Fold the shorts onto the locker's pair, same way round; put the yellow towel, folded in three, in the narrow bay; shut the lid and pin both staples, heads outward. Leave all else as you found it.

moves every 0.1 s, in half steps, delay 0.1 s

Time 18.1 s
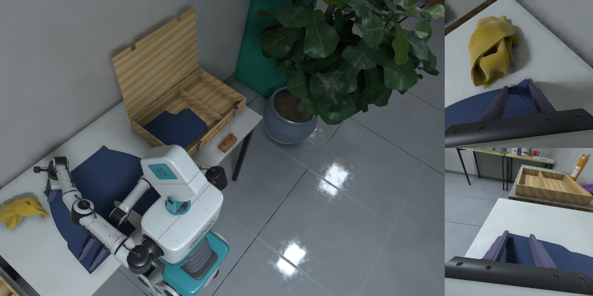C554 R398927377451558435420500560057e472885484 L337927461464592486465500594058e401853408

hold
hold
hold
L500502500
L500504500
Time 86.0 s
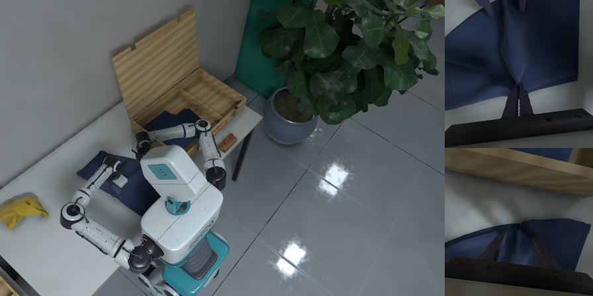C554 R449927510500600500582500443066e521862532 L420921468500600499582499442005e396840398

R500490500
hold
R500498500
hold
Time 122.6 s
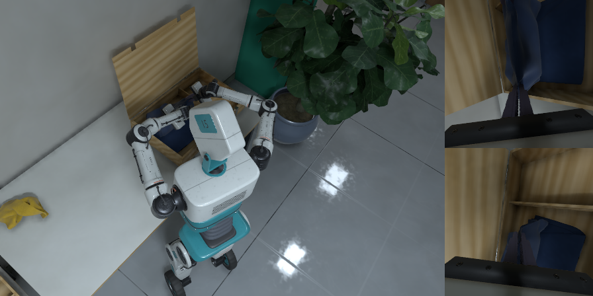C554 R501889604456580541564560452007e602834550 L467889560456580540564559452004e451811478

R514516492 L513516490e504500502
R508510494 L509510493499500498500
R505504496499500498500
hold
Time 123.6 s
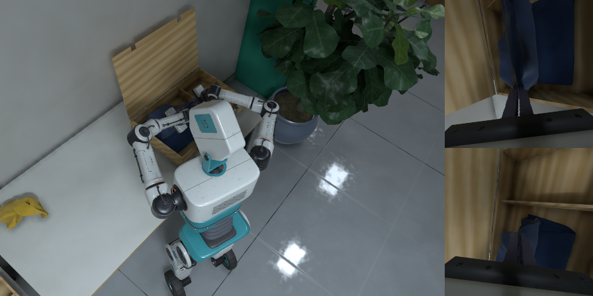C554 R504892601458582539565557450007e603835549 L470892557458582539565557451004e452811478

R523500484498500497500e519488495 L523500484498500497500
R528504481 L530502479
R528506478498498497500 L530506477496500498500
R533508477496498495500 L530508477495498497500
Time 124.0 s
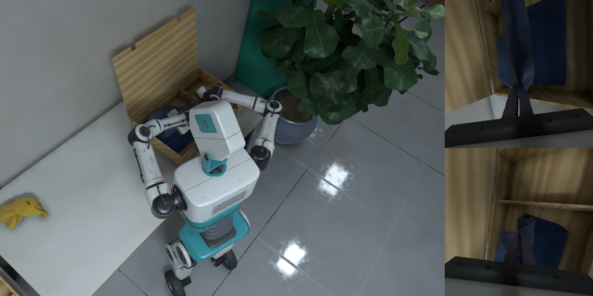C554 R509892598459583538566555450007e609833548 L475892554459583538566556450004e453810478

R531508478493500495500 L531510478495498494500
R530512479493500495500 L531512478496500495500
R530516479496500495500 L527516479495500497500
R528520481496500495500 L526520482493500495500
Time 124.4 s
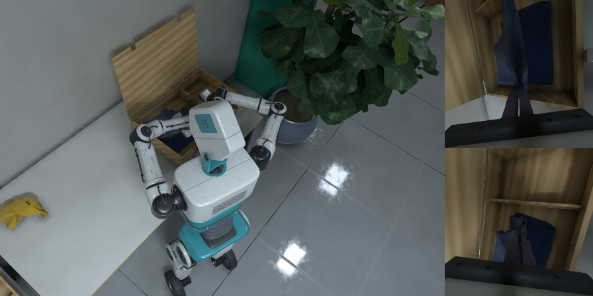C554 R516895593462586534568551448007e614833546 L482895549462586535568552448004e455812479

R525524483495500494500 L525524483495500494500e509506505
R520528484493500495500 L520526484496500495500
R516526488495500497500 L516526488496500495500
R514522492 L513524490
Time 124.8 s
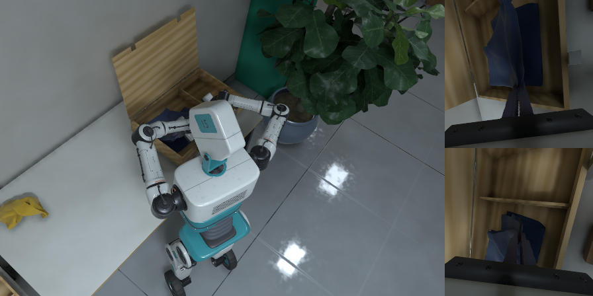C554 R521900590464588532570547446007e616834545 L487899546464588532569548446004e456813480

R509518493498500497500 L508516494498500497500
R506512495 L506510495
L503506498
hold
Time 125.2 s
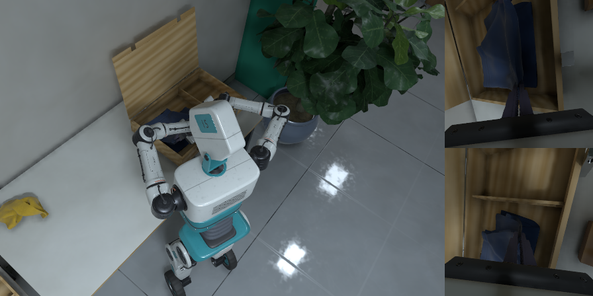C554 R523904588466589530570545445007e617835544 L489904544466589530570545445004e456816481

R500500500
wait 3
R502502499 L502502499
R503506498499500498500 L503506498497498500500
R506510498498500497500 L506508498496500498500
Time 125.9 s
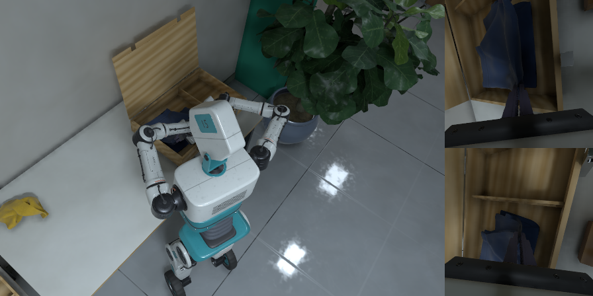C554 R523904588466589530570545445007e617835544 L489904544466589530570545445004e456816481

R506510498498500497500 L504508499498500497500
R505510496498500497500 L503510498498500497500
R505510496495500497500 L505510496496500495500
R505510496 L505510496
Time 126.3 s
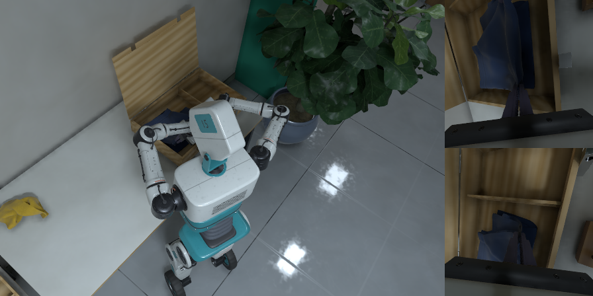C554 R524906587468590528571543444007e617836544 L490906544467590528571543444004e457817481

R505510496498500497500 L503510498496500498500
R506510498498500497500 L505510496496500498500
R506510498498500497500 L505510496498500497500
R505510496498500497500 L503510498498500497500
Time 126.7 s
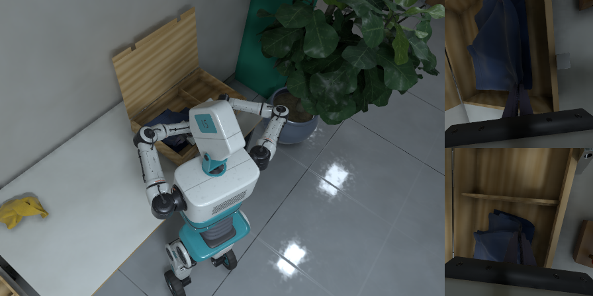C554 R525909587470592525572539443007e616837545 L491909543469592526572540443004e457820482

R503510498498500497500 L502510499498500497500
R503512498498500497500 L503510498498500497500
R505512496498500497500 L503510498496500498500
R505510496498500497500 L503510498496500498500
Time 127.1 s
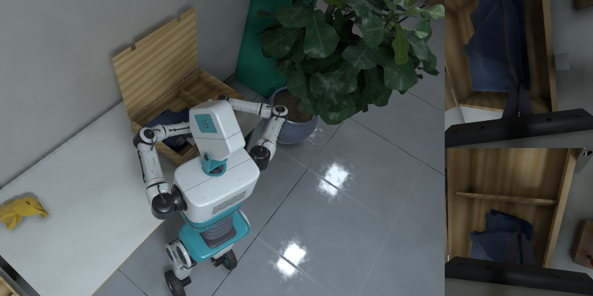C554 R526911586472593524573537443007e615837545 L492911542471593524573537442004e457821482

R503510498496500498500 L503512498498500497500
R503512498496500498500 L503512498498500497500
R503512498498502497500 L503510498498500497500
R503510498498502497500 L503510498498500497500
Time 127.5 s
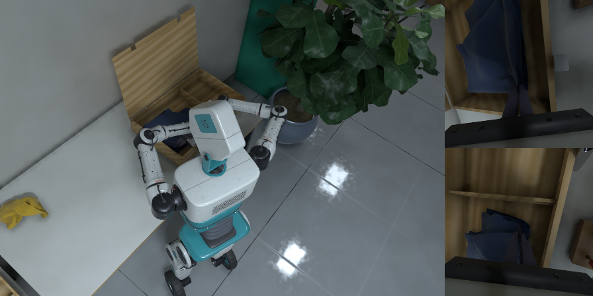C554 R527914585473594522574534442007e614838545 L492914542473594522573535441004e457823482

R503510498498500497500 L502510499498500497500
R505512496498500497500 L502510499498500497500
R506512498498500497500 L503510498498500497500
R504510499498500497500 L503512498498500497500
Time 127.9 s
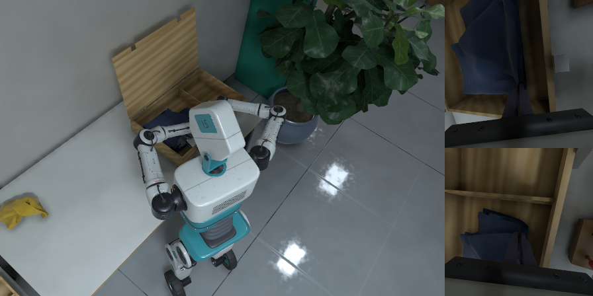C554 R527916585475595520574532441007e613838545 L493915542475595520574533441004e457825482

R503512498498500497500 L502512499498500497500
R503512498498500497500 L502510499498502497500
R502510499 L502508499
L502506499497500500500
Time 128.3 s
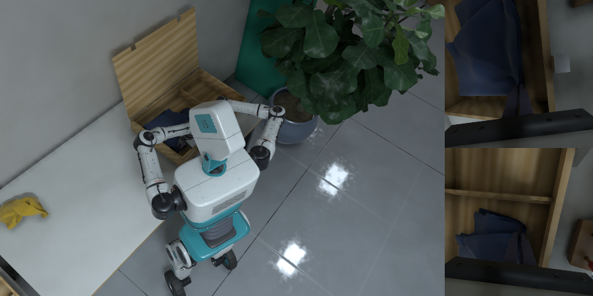C554 R528918585477595519574530440007e613839546 L493918541477595519574530440004e456826482

hold
L500502500
hold
R502502499499500498521 L500502500500500500523
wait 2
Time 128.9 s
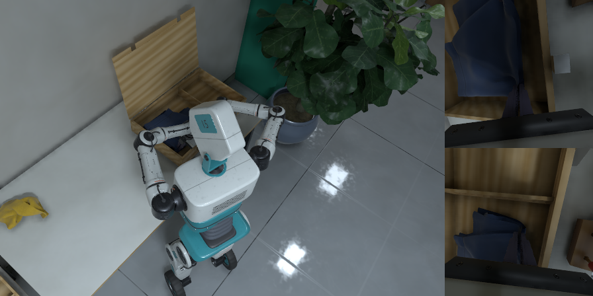C554 R528919584477596518575529440007e612839546 L493918541476595518574530440005e457827482

hold
hold
R498498501
hold
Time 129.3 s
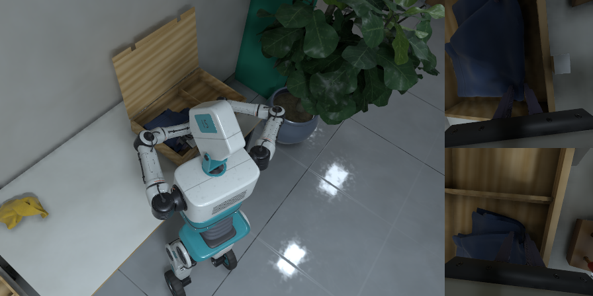C554 R528919584477596518575529440028e612839546 L493918541477596518574530440027e457827482

hold
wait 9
R500498500 L500498500
R502494499 L502494499
R503486498e504490499 L503486498
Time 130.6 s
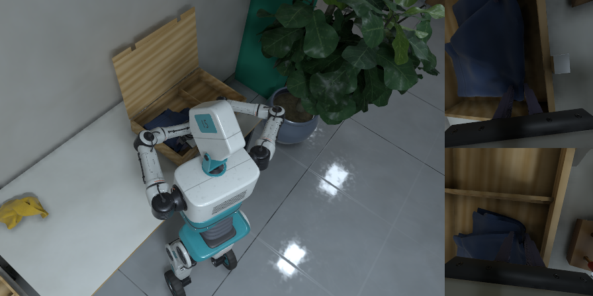C554 R528918584477596518575529440028e612839546 L493918541477596518574530440028e456826482

R503476498e509484498 L503478498
R503466498 L502466499e496472495
R502456499 L500454500
R497444502 L497444502
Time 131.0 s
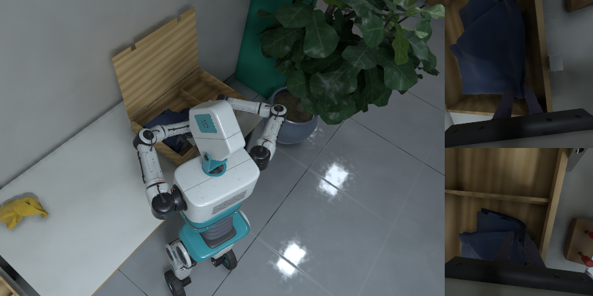C554 R529912584477596518575529440028e614837546 L494912541477595518574530440028e456823482

R492436506 L492436503
R487430510 L487430510
R483430514 L484430512
R481436515 L481436515e495466491
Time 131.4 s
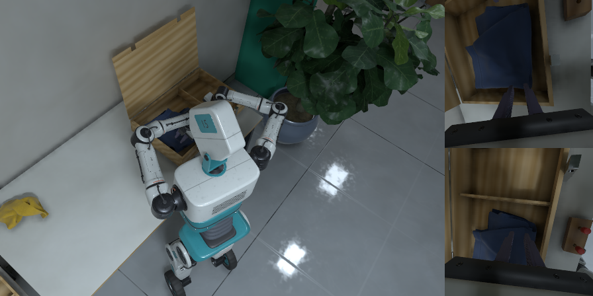C554 R526896586477596518575529440028e612831547 L491895543477596518574530440028e454814480

R481448515 L481450515
R489474509 L489474509
hold
R501500502
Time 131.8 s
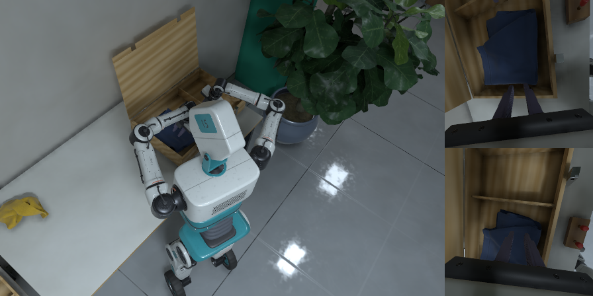C554 R524889588478596518575529440028e609829548 L489888544477596518574529440028e453811479

L500500500
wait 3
R500502500
L500502500
hold
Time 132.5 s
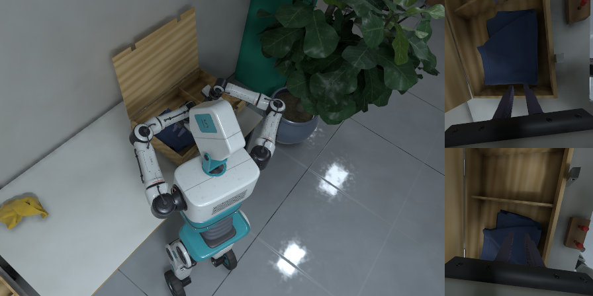C554 R524889588477596518575529440028e609829548 L489889544477596518574530440028e453811479

hold
R499496496500500500540 L484496490502496499522
R497492492500500500540 L469492476500490497500
R496486488500500500540 L452490464502486496500
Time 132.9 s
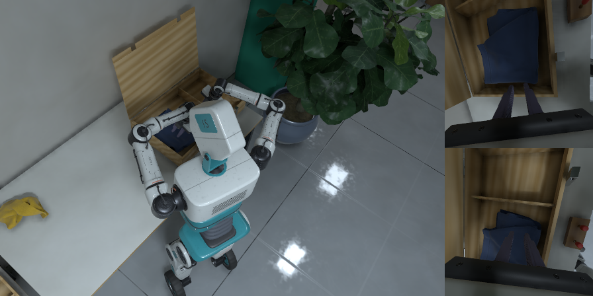C554 R524889587477596518575529440028e609829548 L486888543477596518576529442028e452811478

R495482484500500500540 L439488454503482495500
R495482484500500500540 L434488448503480495500e433480451
R495484484500500500540 L432488446502480496500e439482448
R496486482500500500540 L434490448501480494500e441486444
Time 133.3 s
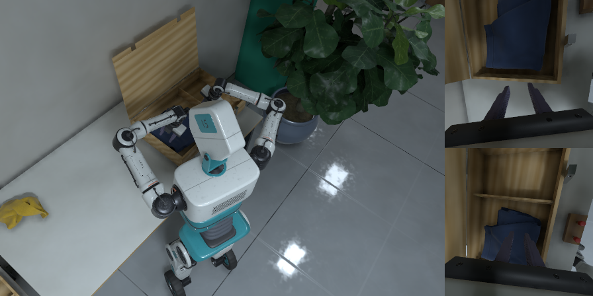C554 R523885584477596518575529440028e609827548 L471885531478596518585528455050e435806466

R495486481500500500540 L434492448501480494500e442494442
R494486482500500500540 L432494449502480496500e445498439
R495486481 L432496449502480496500e448500437
R495488481 L432498446502480496500e454500435
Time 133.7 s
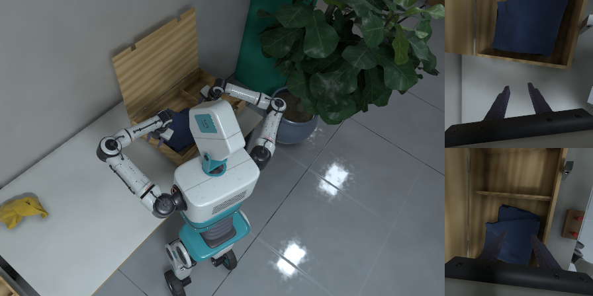C554 R521881579477596519575529440068e609826547 L456884519479596517592525469050e422806452

R494488482 L432500446500482497500
R495490481500498500500 L432500446502482499500
R495490481503494500500 L432502446502480499500
R495490481503492500500 L434502448502480499500
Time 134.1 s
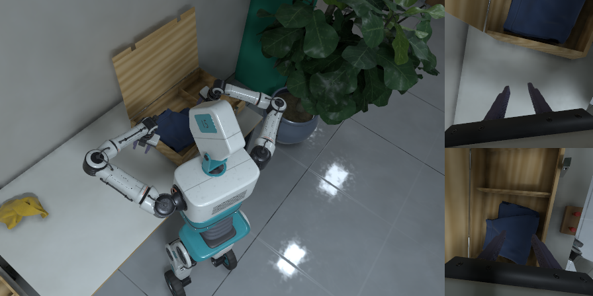C554 R520879575477595519576530442070e609825547 L441884507479597516596523484050e413807436

R495492481503494500500 L434502448502482499500e473510427
R495492481503494500500 L432502446502482499500e478508423
R495492481503494500500 L434502445502482499500e481512421
R495492481503494500500 L434502445502482499500e485518423
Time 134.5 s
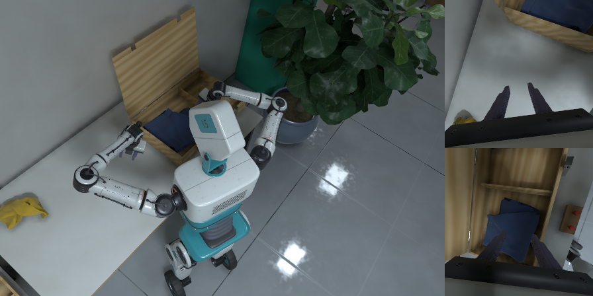C554 R519877571475595520578532447070e610825547 L427884495478597515598522498050e408810418

R495492481503494500500 L434502448502482499500e489522425
R495492481504492502500e503490498 L434504448502482499500e493522427
R494492479504492502500 L432506446502482499500e498522426
R496492478503494500500 L432504446502482499500
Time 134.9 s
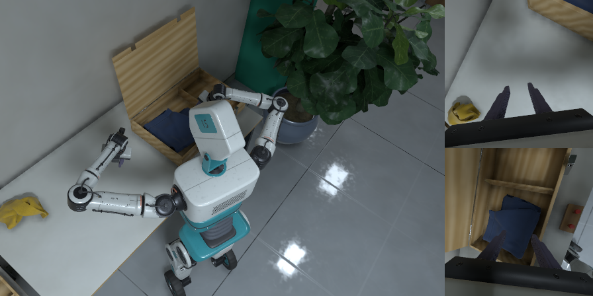C554 R518875566473594522581534452070e610823547 L412885483478597514597520512050e406815401

R496492478503494500500 L432504446502482499500
R496492478503494500500 L434504448504482499500
R496492478503494500500 L432504449504480499500
R494492477503492500500 L431506447502480499500
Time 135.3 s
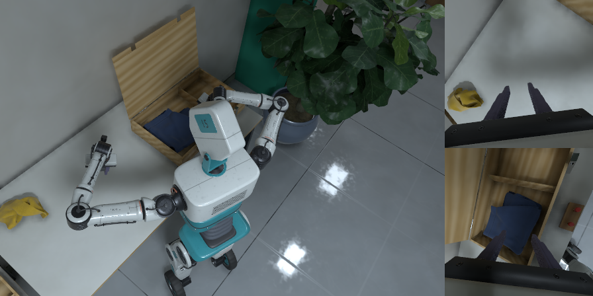C554 R517873561472593523583536457070e610823547 L397886471478597514595518526050e408822387

R494494477503492500500 L432506449502482499500
R494496477503492500500 L431506450503480500500
R495494474503494500500 L431508450503480500500
R495494474503494500500 L430512453504480499500
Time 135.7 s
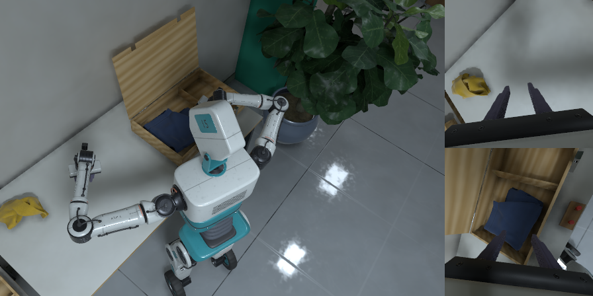C554 R516872557470593523585537462070e610822547 L383887461477597512591517539050e411826379

R493494472504492502500 L430514453506480501500
R493494472504492502500 L429518454504480502500
R493494472504492499500 L430522456504478502500
R492496471504492499500 L431526457505478503500
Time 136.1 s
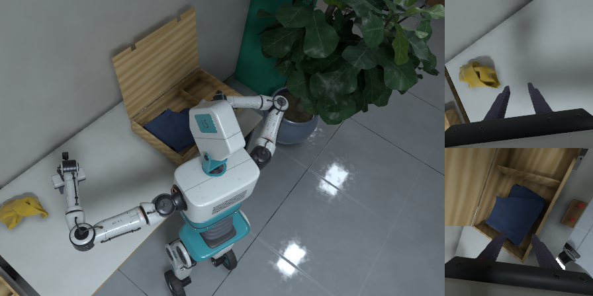C554 R515871550468591525587539469070e609821547 L366892449475596512582514555050e414829373

R494496469503492500500 L432528459505480503500
R496498472503492500500 L439524464504482502500
R497500477503494500500 L449520471504484502500
R498500484 L464516480504488502500
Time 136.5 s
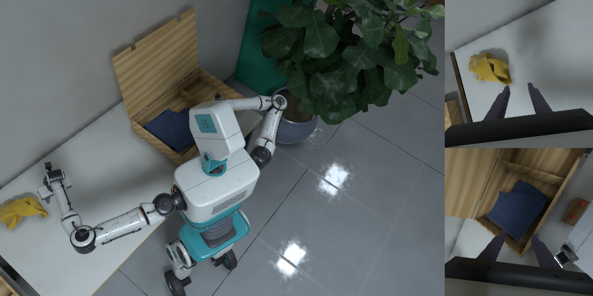C554 R514870544467591526588540474070e608820547 L353897442473595512575513565050e414830372

R497498490500498500500 L476512486501492502500
R498500494500498500500 L487504493
hold
hold
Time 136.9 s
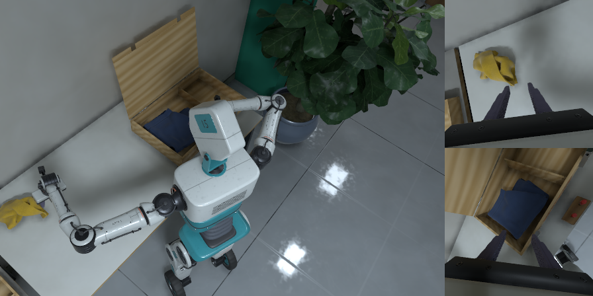C554 R513870542466591526588540476070e607820548 L349899439471595512571513569050e414830372

hold
L496508495503498500504
L491516492506494501500
L486526485508492501500
L482534484511490501500
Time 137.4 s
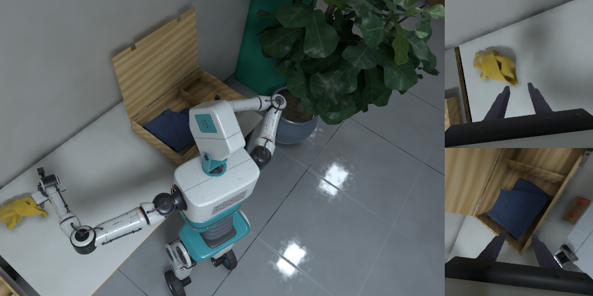C554 R513870542466591525588540476070e607820548 L348900438471595513570512571050e415831371

L480536485513488500500
L480538488513488500500
L481538492512488503500
L483540495511488501500
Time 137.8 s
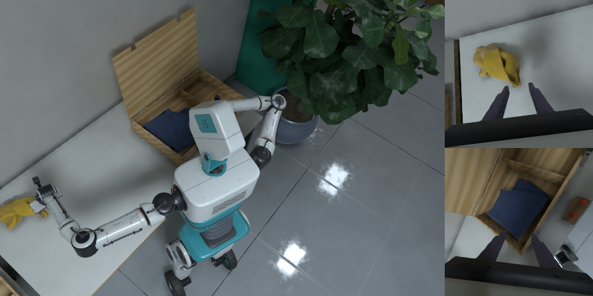C554 R513870542466591525588540476070e607820548 L343909435469593520563505578054e416832369

L486542498510490500500
L487542503508494501500
L487542505
L487540505
